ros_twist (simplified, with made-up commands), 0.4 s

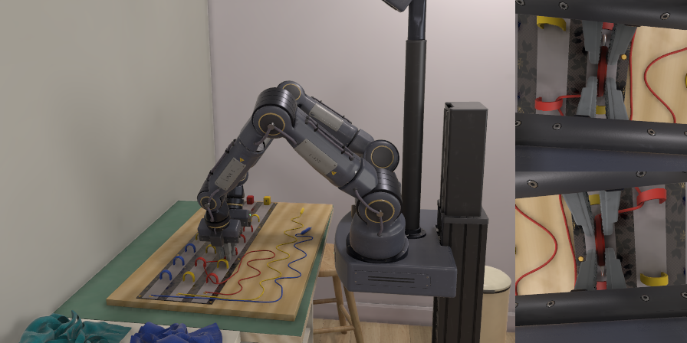R 480 76 843, 1 37 -93, 100 -2 0, 10. L 481 118 845, -1 -37 -93, -100 3 0, 10. Base. Camera 64 1595 1478, 20 -95 -25, -98 -20 -3

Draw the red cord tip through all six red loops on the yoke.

right_twist: {linear: {x: 0.001, y: -0.001, z: 0.001}, angular: {x: 0.01, y: 0.00, z: 0.00}}
right_gripper: {position: 0.038}
left_twist: {linear: {x: 0.000, y: 0.000, z: 0.000}, angular: {x: 0.00, y: 0.00, z: 0.00}}
left_gripper: {position: 0.001}
cmd_vel: {linear: {x: 0.000, y: 0.000}, angular: {z: 0.000}}
